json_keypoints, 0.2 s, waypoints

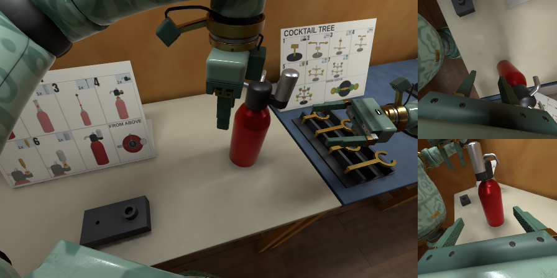R 517 -187 1065, -15 97 -21, 99 15 0, 110. L 384 47 1172, 0 0 -100, 100 -1 0, 50. Base. Camera 132 18 1396, 62 15 -77, 24 -97 0
{"right": {"points": [534.5, -302.7, 1090.3, 452.7, -196.3, 1065.5, 581.2, -177.0, 1064.9]}, "left": {"points": [383.8, 47.0, 1291.8, 418.7, 46.6, 1171.8, 348.5, 47.0, 1171.9]}, "base": [0.0, 0.0, 0.000]}

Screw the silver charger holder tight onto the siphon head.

{"right": {"points": [534.7, -308.1, 1095.7, 452.5, -201.9, 1071.1, 581.0, -182.3, 1070.2]}, "left": {"points": [378.9, 52.0, 1286.4, 412.8, 52.0, 1166.1, 342.7, 52.4, 1166.7]}}
